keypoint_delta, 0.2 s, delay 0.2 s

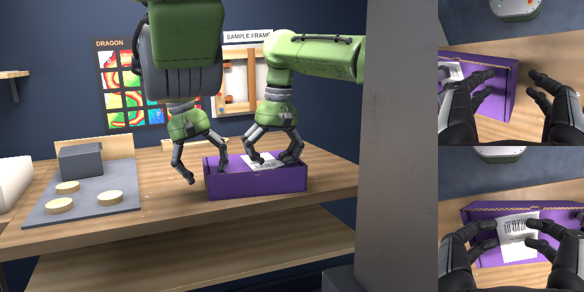R 108 252 755, -11 99 4, -98 -11 -14, 42, tips 18 -28 131, 18 30 130, -18 30 131, -18 -30 131. L -47 254 731, 26 97 5, -96 26 -13, 55, tips 19 37 147, 18 -34 145, -18 -43 147, -18 37 147. Base. Camera 320, -2 26 97, 100 6 0

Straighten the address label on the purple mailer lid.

R501491499475501499490494499t500506497i500500500m500500499r500500499 L503510498489501495503500498t500500500i500494503m500512498r500500500 B500500500
